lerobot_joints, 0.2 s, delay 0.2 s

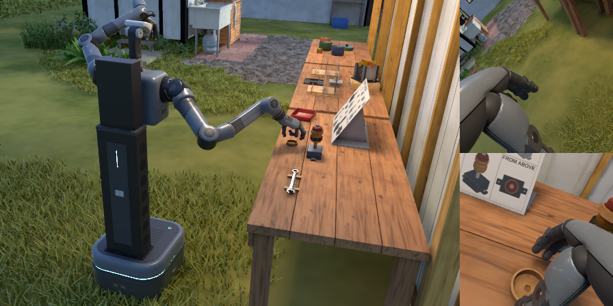R joints -36 43 53 109 32 -73 67, 246 -764 902, 34 -5 -94, 0 -100 5, 69, tips 17 4 124, 27 89 125, 6 89 124, -13 40 66. L joints 99 71 -52 101 86 -97 52, 577 185 1253, 0 0 -100, -100 0 0, 96, tips 17 13 122, 29 -106 123, 6 -107 125, -18 -107 121. Torso joints 568. Base. Camera -1840 -1071 1719, 87 27 -41, 31 -95 4
{"right_j1.pos": -36.3, "right_j2.pos": 42.8, "right_j3.pos": 52.6, "right_j4.pos": 109.2, "right_j5.pos": 32.3, "right_j6.pos": -72.6, "right_j7.pos": 66.8, "right_grip.pos": 72, "right_thumb_x.pos": 16.8, "right_thumb_y.pos": 3.9, "right_thumb_z.pos": 123.6, "right_index_x.pos": 27.4, "right_index_y.pos": 89.0, "right_index_z.pos": 124.5, "right_middle_x.pos": 5.6, "right_middle_y.pos": 89.5, "right_middle_z.pos": 124.5, "right_ring_x.pos": -13.1, "right_ring_y.pos": 40.2, "right_ring_z.pos": 66.3, "left_j1.pos": 98.9, "left_j2.pos": 71.0, "left_j3.pos": -51.7, "left_j4.pos": 100.9, "left_j5.pos": 86.2, "left_j6.pos": -97.5, "left_j7.pos": 52.1, "left_grip.pos": 100, "left_thumb_x.pos": 16.9, "left_thumb_y.pos": 12.7, "left_thumb_z.pos": 121.9, "left_index_x.pos": 29.1, "left_index_y.pos": -106.0, "left_index_z.pos": 123.5, "left_middle_x.pos": 5.6, "left_middle_y.pos": -106.9, "left_middle_z.pos": 124.6, "left_ring_x.pos": -18.0, "left_ring_y.pos": -107.0, "left_ring_z.pos": 121.0, "t1.pos": 568.5, "forward.pos": 0.0, "left.pos": 0.0, "turn_left.pos": 0.0}

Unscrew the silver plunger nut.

{"right_j1.pos": -36.3, "right_j2.pos": 43.1, "right_j3.pos": 53.0, "right_j4.pos": 109.4, "right_j5.pos": 32.6, "right_j6.pos": -73.1, "right_j7.pos": 66.7, "right_grip.pos": 72, "right_thumb_x.pos": 17.0, "right_thumb_y.pos": 4.2, "right_thumb_z.pos": 123.6, "right_index_x.pos": 27.6, "right_index_y.pos": 89.2, "right_index_z.pos": 124.5, "right_middle_x.pos": 5.6, "right_middle_y.pos": 89.9, "right_middle_z.pos": 124.5, "right_ring_x.pos": -13.4, "right_ring_y.pos": 40.8, "right_ring_z.pos": 65.7, "left_j1.pos": 98.9, "left_j2.pos": 71.1, "left_j3.pos": -51.7, "left_j4.pos": 100.9, "left_j5.pos": 86.2, "left_j6.pos": -97.4, "left_j7.pos": 52.1, "left_grip.pos": 100, "left_thumb_x.pos": 16.9, "left_thumb_y.pos": 12.7, "left_thumb_z.pos": 121.9, "left_index_x.pos": 29.1, "left_index_y.pos": -106.0, "left_index_z.pos": 123.5, "left_middle_x.pos": 5.6, "left_middle_y.pos": -106.9, "left_middle_z.pos": 124.6, "left_ring_x.pos": -18.0, "left_ring_y.pos": -107.0, "left_ring_z.pos": 121.0, "t1.pos": 568.5, "forward.pos": 0.0, "left.pos": 0.0, "turn_left.pos": 0.0}
